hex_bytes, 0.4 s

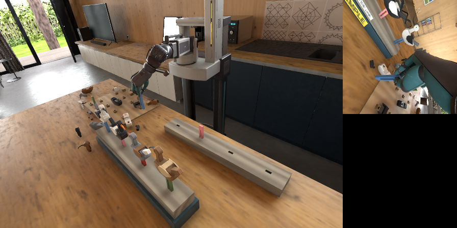R -217 429 891, -29 91 31, -74 -1 -67, 5, tips 14 36 122, 24 56 122, 6 57 123, -8 30 67, -17 31 60. Base. Camera 1541, -6 54 84, 99 11 0

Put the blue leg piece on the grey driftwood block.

C466B26877F87F97E7FFF800800800800800800800800800800800800800800800800800800
